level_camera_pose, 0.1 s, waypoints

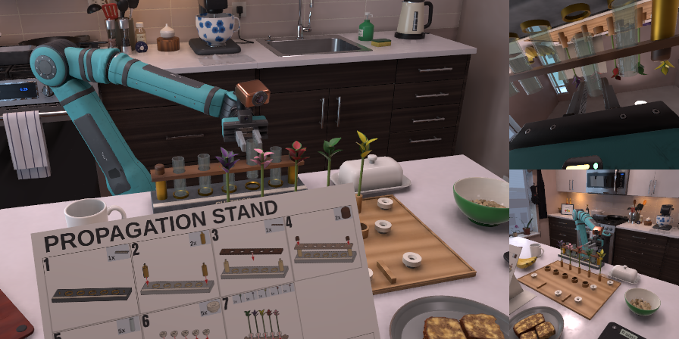R -11 454 1116, 17 8 -98, 98 0 17, 27. Camera 582, 0 42 91, 100 1 0
R497613529517508402598500517027

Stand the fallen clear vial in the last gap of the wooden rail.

R497620529518508402598501518024
